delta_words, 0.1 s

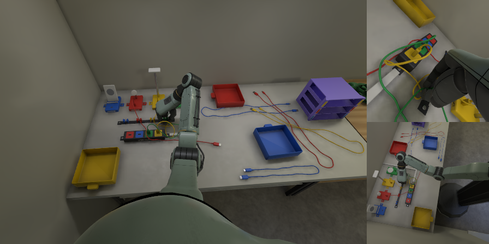R -88 700 564, -4 100 7, -98 -2 -21, 0, tips 19 45 147, 21 69 150, 8 52 83, -13 50 74. Base. Head -17 51. Camera 720, 0 78 62, 100 0 0

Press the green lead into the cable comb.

R right 1 down 3 away 1 tipaway 0 open 23t501480501i498514499m500501504r500498506 B500500500 E501500
